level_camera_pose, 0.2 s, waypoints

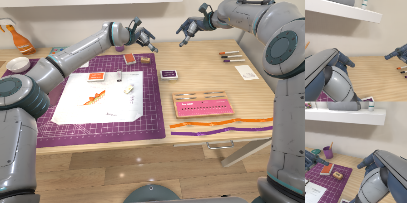R 124 365 629, -61 79 -4, -8 -1 100, 53, tips 15 -2 122, 15 96 121, 6 36 87, -9 31 78, -18 32 70. L 8 388 618, 77 64 7, 9 1 -100, 53, tips 15 2 122, 15 -96 121, 6 -36 87, -9 -32 78, -19 -32 70. Camera 1358, 0 81 59, 100 0 0
R531591407439579496492499600053t500500500i500500500m500500500r500500500l500500500 L502597405577564507509501400053t500500500i500500500m500500500r500500500l500500500

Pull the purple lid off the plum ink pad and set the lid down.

R531594407439579496492499600053l501500500 L502599405577564507509501400053r500500499l501500500
